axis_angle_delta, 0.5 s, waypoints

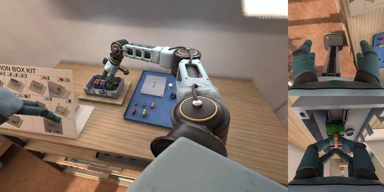R 580 -466 91, 45 18 -87, -33 94 2, 2, tips 18 -9 130, 19 9 130, -19 4 130, -19 -5 130. L 408 -52 266, 0 0 -100, 0 -100 0, 112, tips 19 66 131, 19 -66 131, -19 -66 131, -19 66 131. Base. Head -59 45. Camera 94 -71 543, 36 -61 -71, -86 -51 0

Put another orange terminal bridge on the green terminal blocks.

right position: 0.1 0.0 0.1; rotation: 0.41 0.87 0.29 0.1; gripper: 0.0; thumb: 0.1 2.8 -1.7; index: 0.0 -4.2 -3.9; middle: 0.0 -4.0 -3.7; ring: 0.0 4.0 -3.6
left position: 0.1 -0.1 0.0
base: 0.0 0.0 0.0
